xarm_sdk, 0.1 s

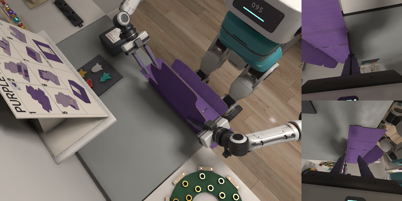R 514 -189 892, -5 74 -67, -100 0 7, 48. L 544 113 868, -1 -77 -64, 100 -1 0, 3. Base. Camera 880 244 1767, -26 -32 -91, -77 64 0
right.set_servo_cartesian([513.7, -189.4, 892.3, 174.0, 47.9, -94.5])
right.set_gripper_position(319)
left.set_servo_cartesian([544.4, 112.7, 868.4, 179.8, 49.9, 89.1])
left.set_gripper_position(17)
base.move(0.0, 0.0, 0.0)

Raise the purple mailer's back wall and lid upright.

right.set_servo_cartesian([516.5, -184.8, 895.2, 174.2, 47.8, -94.4])
left.set_servo_cartesian([549.8, 112.6, 865.4, 185.6, 49.4, 94.4])
left.set_gripper_position(0)
base.move(0.1, 0.0, 0.0)
